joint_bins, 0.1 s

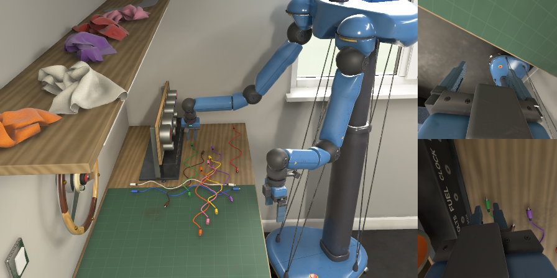R joints 15 29 59 -16 -88 90, 573 -412 905, -7 -27 -96, -97 26 0, 27. L joints 25 9 105 0 -114 -25, 440 386 981, 0 0 -100, 0 -100 0, 94. Torso joints 801. Base. Camera 968 1511 1958, -22 -85 -48, -96 26 -3

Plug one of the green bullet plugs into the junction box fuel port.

128 130 118 128 134 132 73 128 128 128 128 128 128 255 128 128 128 128
